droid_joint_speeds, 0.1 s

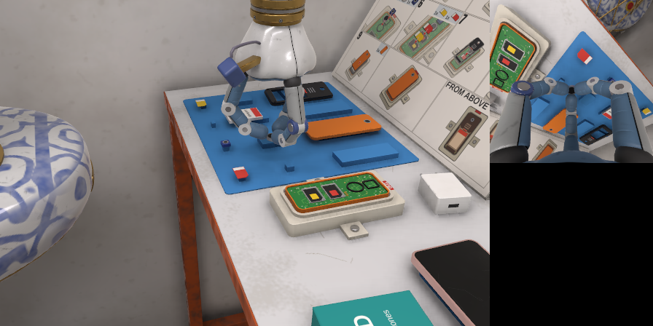R joints 6 23 -2 118 1 39 -104, 450 -48 46, -1 0 -100, -10 100 0, 10, tips 0 -13 132, 12 7 132, -11 6 132. Torso joints 451. Camera 228 -538 337, 30 80 -52, 93 -36 -1

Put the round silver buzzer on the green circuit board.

[0.36, 0.26, -0.03, -0.53, 0.02, 0.27, -0.39, 0.95, 0.000, 0.000, 0.000, 0.000, 0.000, 0.000, 0.000, 0.000, 0.000, 0.000]
